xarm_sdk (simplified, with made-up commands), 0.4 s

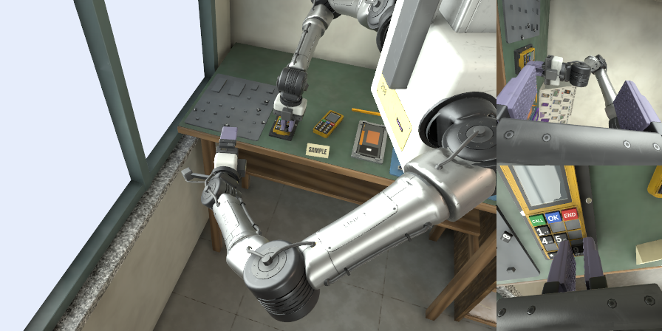R 255 -317 904, 0 0 -100, -93 36 0, 14. L 445 -81 1045, -12 -99 0, 0 0 100, 94. Base. Camera 433 661 1787, -3 -67 -74, -100 4 1
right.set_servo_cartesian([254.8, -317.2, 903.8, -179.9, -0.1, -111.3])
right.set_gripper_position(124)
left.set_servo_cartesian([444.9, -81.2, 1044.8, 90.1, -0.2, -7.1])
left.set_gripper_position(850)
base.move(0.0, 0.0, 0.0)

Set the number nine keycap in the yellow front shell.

right.set_servo_cartesian([256.0, -317.7, 897.3, -179.9, -0.1, -111.2])
right.set_gripper_position(86)
base.move(-0.1, -0.2, 0.0)
